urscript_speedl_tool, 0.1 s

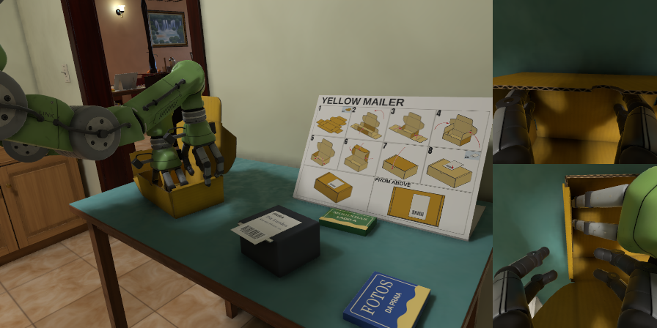R -137 296 891, 4 100 5, -60 -2 80, 65, tips 18 -46 147, 18 35 137, -18 36 139, -18 -35 137. L -238 368 914, 4 100 -5, -59 7 81, 126, tips 18 73 146, 18 -75 147, -18 -74 147, -18 73 147. Base. Camera 388, -2 29 96, 100 8 0

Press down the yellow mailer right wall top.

speedl(in_tool([-0.011, 0.052, -0.009, -0.32, 0.05, -0.05]), a=5) # right
rq_move(150) # right
set_thumb([0.000, 0.037, -0.043]) # right
set_index([0.000, 0.016, -0.001]) # right
set_middle([0.000, -0.024, 0.002]) # right
set_ring([0.000, 0.015, -0.008]) # right
speedl(in_tool([0.000, 0.000, 0.000, 0.00, 0.00, 0.00]), a=5) # left
rq_move(0) # left
set_thumb([0.000, 0.000, 0.000]) # left
set_index([0.000, 0.000, 0.000]) # left
set_middle([0.000, 0.000, 0.000]) # left
set_ring([0.000, 0.000, 0.000]) # left
set_base([0.000, 0.000, 0.00])
